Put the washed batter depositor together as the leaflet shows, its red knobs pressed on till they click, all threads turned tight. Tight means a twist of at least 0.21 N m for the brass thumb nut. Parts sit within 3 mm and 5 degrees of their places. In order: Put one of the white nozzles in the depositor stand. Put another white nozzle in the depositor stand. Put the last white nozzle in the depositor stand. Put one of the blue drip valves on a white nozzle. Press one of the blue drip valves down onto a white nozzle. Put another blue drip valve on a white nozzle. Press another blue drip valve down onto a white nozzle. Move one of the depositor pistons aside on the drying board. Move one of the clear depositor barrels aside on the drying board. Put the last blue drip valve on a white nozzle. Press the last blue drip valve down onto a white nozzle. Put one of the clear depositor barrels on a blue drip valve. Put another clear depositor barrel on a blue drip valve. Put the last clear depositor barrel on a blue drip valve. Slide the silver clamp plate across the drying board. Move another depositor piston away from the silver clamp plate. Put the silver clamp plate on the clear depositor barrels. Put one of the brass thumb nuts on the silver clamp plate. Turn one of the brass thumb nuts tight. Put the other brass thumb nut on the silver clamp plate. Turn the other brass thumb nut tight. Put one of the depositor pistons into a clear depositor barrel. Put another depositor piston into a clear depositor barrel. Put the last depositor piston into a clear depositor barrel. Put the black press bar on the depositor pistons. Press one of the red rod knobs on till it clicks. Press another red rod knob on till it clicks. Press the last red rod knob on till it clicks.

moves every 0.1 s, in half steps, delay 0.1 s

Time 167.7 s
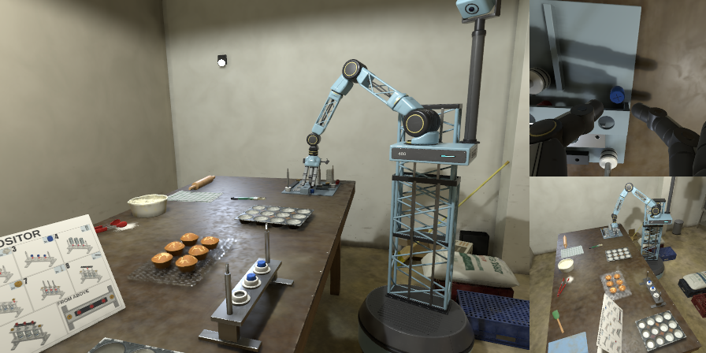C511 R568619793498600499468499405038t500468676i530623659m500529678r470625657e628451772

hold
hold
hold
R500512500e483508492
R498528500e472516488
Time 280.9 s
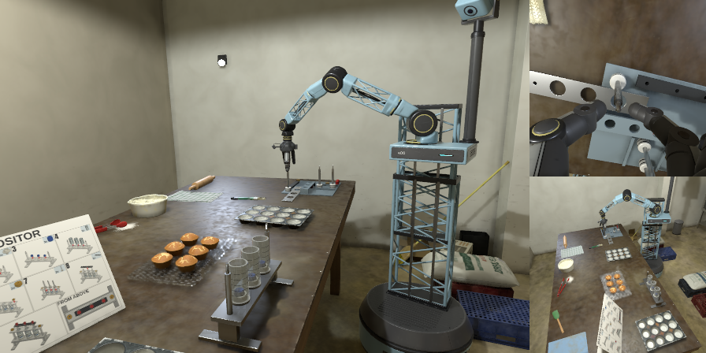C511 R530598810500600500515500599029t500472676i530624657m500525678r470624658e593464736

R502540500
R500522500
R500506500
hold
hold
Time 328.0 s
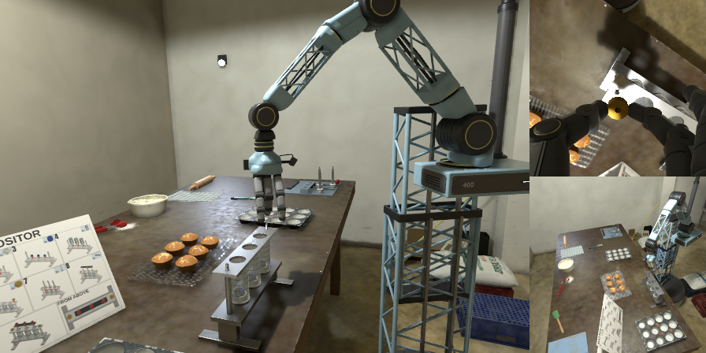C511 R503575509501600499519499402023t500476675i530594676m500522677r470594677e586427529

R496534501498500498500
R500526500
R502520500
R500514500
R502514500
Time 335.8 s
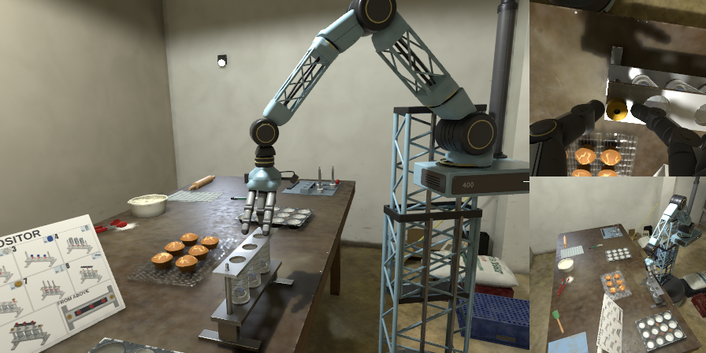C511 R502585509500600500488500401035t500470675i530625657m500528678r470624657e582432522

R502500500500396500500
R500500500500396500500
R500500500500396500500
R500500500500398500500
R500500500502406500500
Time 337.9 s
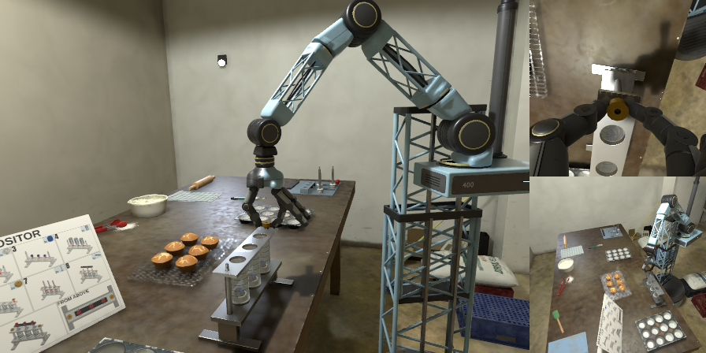C511 R503585509500600500598500479026t500474675i530624658m500523678r470623658e578434543

R500498500500546500500i500492506m500471487r500492506
R502498500500574500500t500519493i500492506m500470487r500492506
R502498500500594500500i500492506r500492506
R502498500500602500500t500519493i500492505r500492505
R502498500500604500500i500492505r500492505
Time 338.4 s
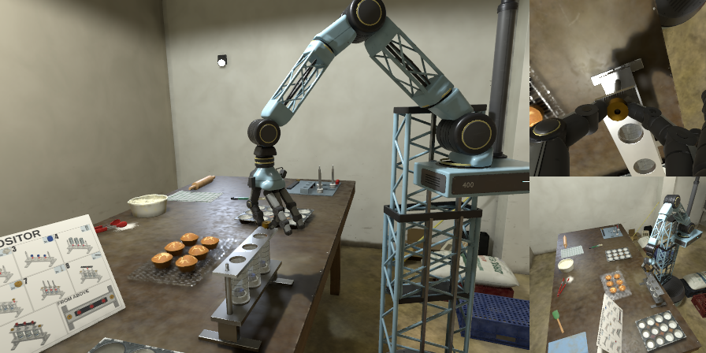C511 R503585509500600500568500427023t500475675i530611667m500522677r470611668e579433536

R502498500500604500500i500492505r500492505
R502498500500604500500i500492505r500492505
R502498500500604500500i500492504r500494503
R502498500500604500500
R502498498500606500500
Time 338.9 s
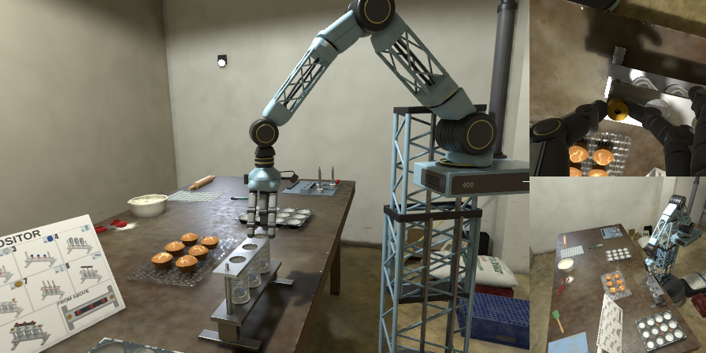C511 R502585509501600500478500402023t500475675i530599675m500522677r470599675e581432523

R502498498500606500500i500497501r500497501
R502498498500604500500
R502498498500604500500i500498501r500496501
R502498498500602500500
R502498498500600500500
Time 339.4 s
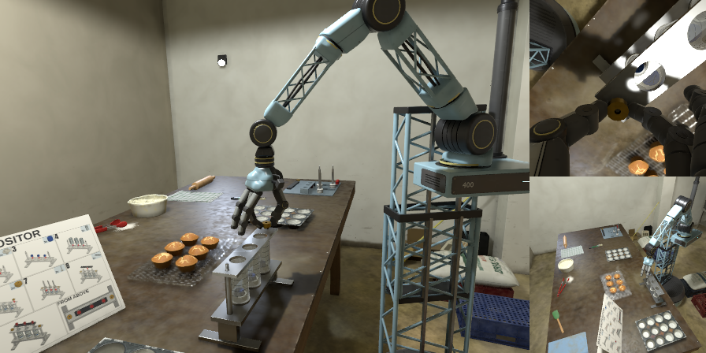C511 R503585509500600500404500473023t500475675i530595676m500522677r470594676e584434508

R500498498500600500500
R500498498500600500500
R500498498500600500500
R500498498500600500500
R500498498500600500500
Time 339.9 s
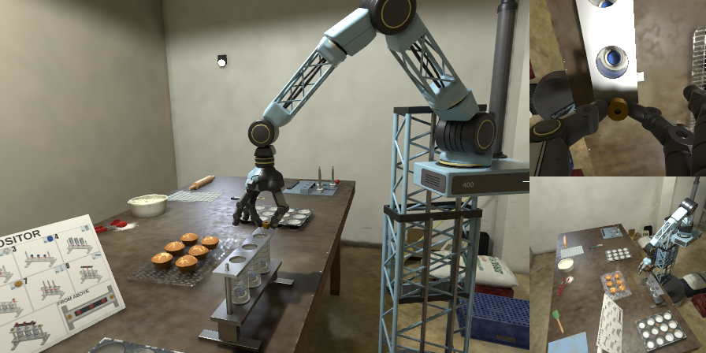C511 R503585509500600500421500561023t500475675i530595676m500522677r470594676e586437495

R500500498500598500500
R500498498500596500500
R500498498500594500500
R500500498500594500500
R500500498500596500500
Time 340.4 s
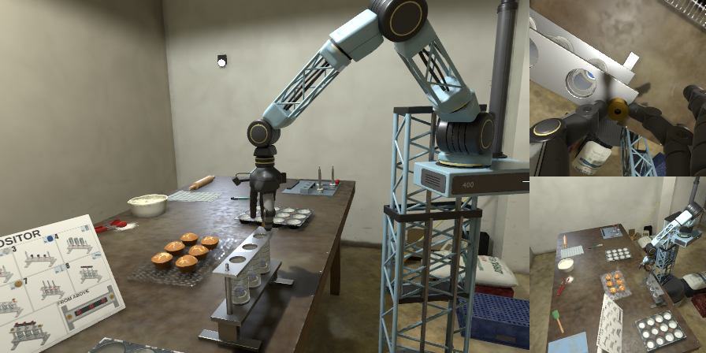C511 R503585509500600500490500599023t500476675i530595676m500522677r470594676e588442485

R500498500498596500500
R500500500498596500500
R500500500500594500500
R500500500500592498500
R500500500500592500500
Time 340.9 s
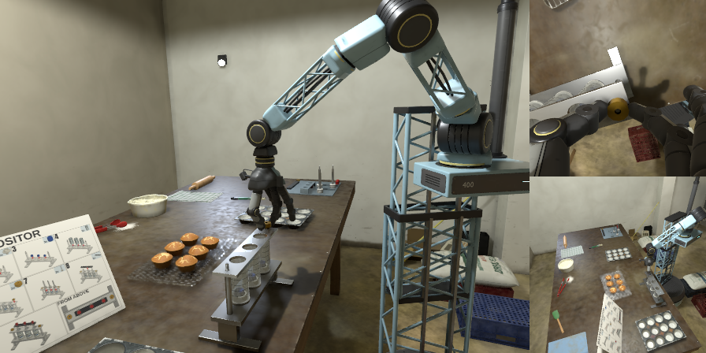C511 R503586509500600500571500571023t500476675i530595676m500522677r470594676e590449473

R500500500500592500500
R502500500500592500500
R500500500500582500500
R502500500500570500500e504530470
R502500500500546500500
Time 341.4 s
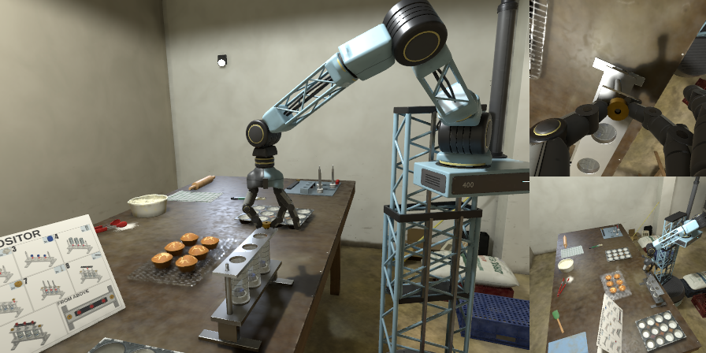C511 R502586509500600500600500497023t500476675i530595676m500522677r470594676e591457463

hold
hold
hold
hold
Rt500513495m500480492
Rt500503499m500495499
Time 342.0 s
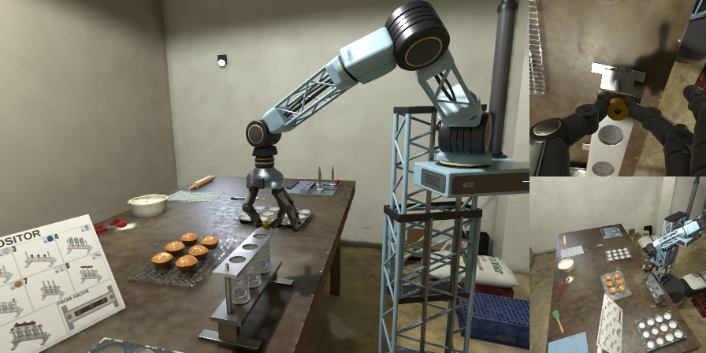C511 R502586509500600500599500483023t500475675i530595676m500522677r470594676e592460461

Rt500499500m500501500
R500500500500498500500
R500500500500490500500
R502500500500478500500t500499500m500501500
R502498500500452500500t500497500i500504498m500504500r500504498
R500498502500426500500t500497500
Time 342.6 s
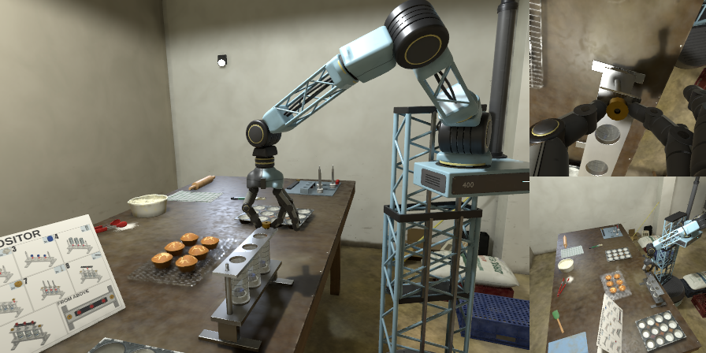C511 R503586509500600500600500496029t500473675i530595676m500524678r470594676e592459462

R500498502500414500500t500497500
R500500500500410500500t500499500i500512493r500511494
R500500500500408500500i500519489r500518490
R500498500500408500500i500519488r500516491e497472534
R500498502500408502500i500514490r500515490
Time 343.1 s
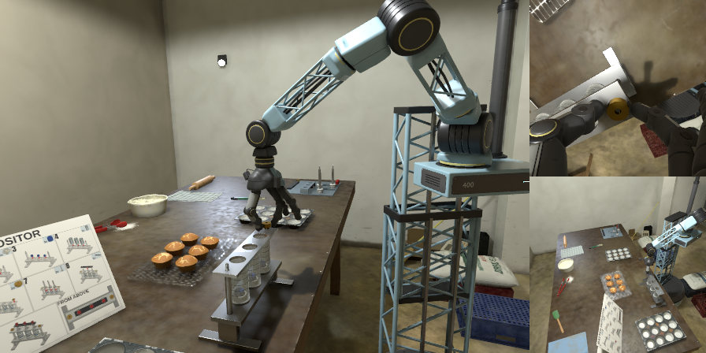C511 R502586509501600500571500570035t500470676i530613667m500528678r470610668e590451471

R502498498500406500500i500508493m500501500r500510492
R500498500500406500500t500499500i500505495r500508494
R500500500500406500500i500503497
R500500500500404500500r500502498
R502498500500402500500
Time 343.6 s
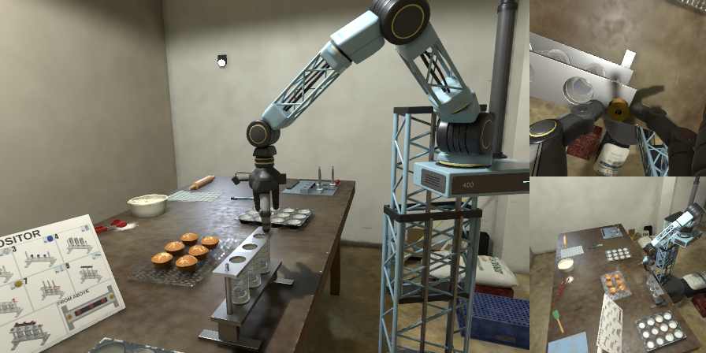C511 R503586509501600500492500600036t500469676i530620661m500529678r470624657e588444482

R502498500500402500500
R500498500500404500500i500505496r500501499
R500500500500404500500
R500500500500402500500i500503498
R502498500500400500500
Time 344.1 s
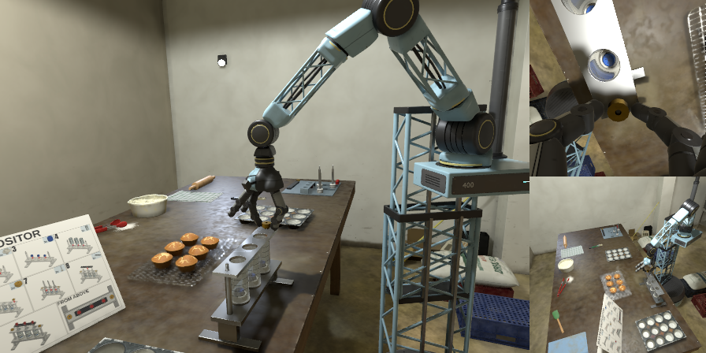C511 R503586509500600500416500554036t500469676i530625657m500529678r470624657e587438494

R502498500500400500500
R500498500500400500500
R500500502500398500500
R500500500500398500500
R500500500500398500500
